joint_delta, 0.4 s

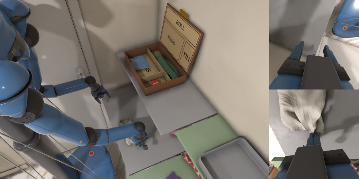R joints -8 13 53 0 -66 -94, 471 -161 13, 0 0 -100, 98 20 0, 4. L joints 2 -23 109 0 -71 -87, 344 223 122, 26 0 -97, -96 -9 -26, 71. Torso joints 840. Base. Camera 303 -669 1196, 20 63 -75, 93 -36 -5

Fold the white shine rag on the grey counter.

R497513475495510505496 L500502499500499501500 B500500500
